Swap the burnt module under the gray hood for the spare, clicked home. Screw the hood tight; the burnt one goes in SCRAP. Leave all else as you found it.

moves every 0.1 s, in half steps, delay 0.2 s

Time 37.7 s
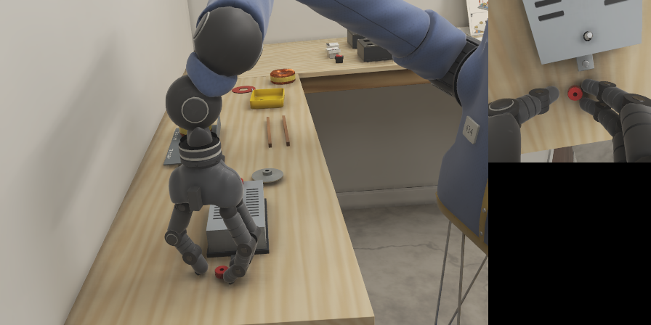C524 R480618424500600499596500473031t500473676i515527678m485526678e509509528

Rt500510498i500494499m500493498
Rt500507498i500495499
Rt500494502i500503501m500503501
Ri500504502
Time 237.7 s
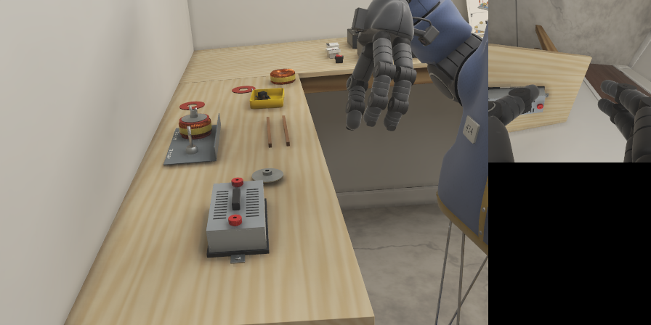C524 R542568442472587460519464409089t500444676i515555678m485555678e539476580

hold
hold
hold
hold
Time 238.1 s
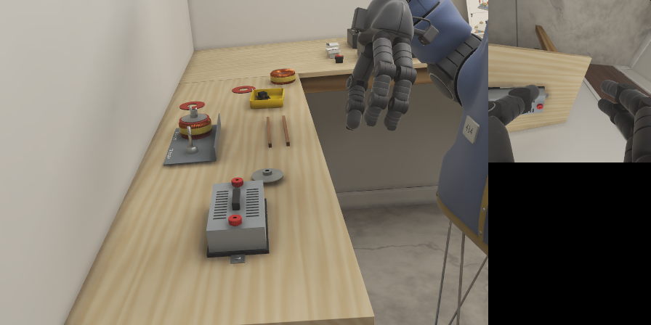C524 R542568441472587460520464409089t500444676i515555678m485555678e539476580

hold
hold
hold
hold
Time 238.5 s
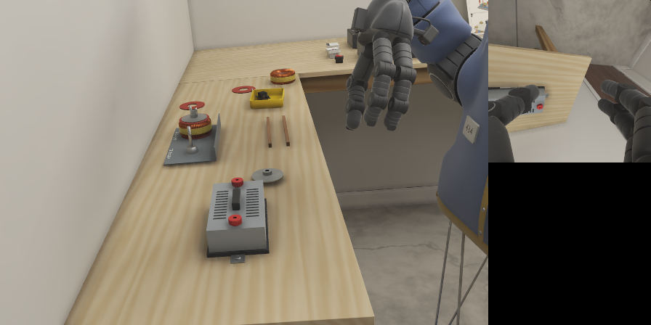C524 R542568441472587460520464409089t500444676i515555678m485555678e539476580

done
